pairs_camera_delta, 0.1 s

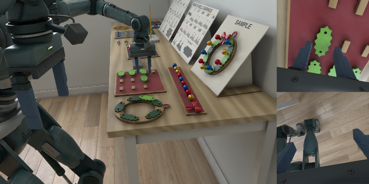R -164 22 459, 7 90 43, -11 44 -89, 110. L 23 -97 1113, 7 90 43, -100 9 -3, 42. Base. Camera 1253, -7 -90 -43

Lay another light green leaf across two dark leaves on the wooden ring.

R: position x=+0 y=+0 z=+0 | L: position x=+1 y=+7 z=+3 | base forward=+0 left=+0 turn_left=+0.0
